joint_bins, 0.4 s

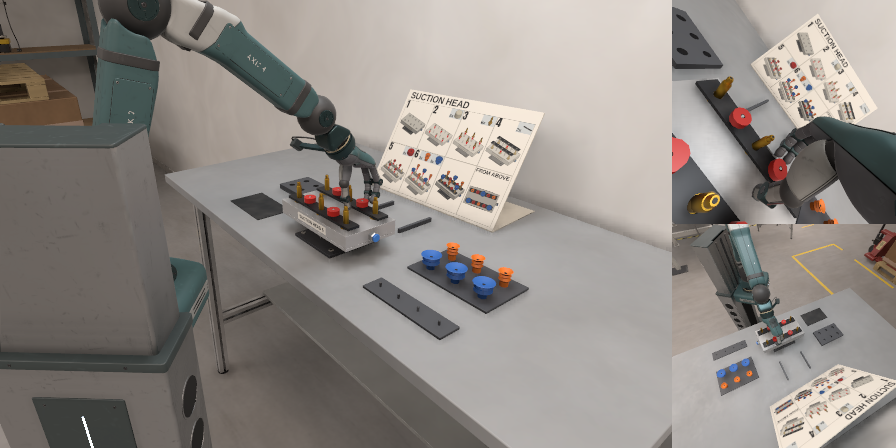R joints 55 7 123 12 -14, 349 -398 101, -10 -11 -99, 73 -69 1, 45, tips 25 11 125, 24 71 125, 6 72 125. Torso joints 529. Base. Camera -640 -384 511, 90 4 -43, 4 -100 -1

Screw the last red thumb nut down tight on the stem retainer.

124 124 137 111 74 93 124 133 127 128 128 128 128 128 128 128 128 128 128
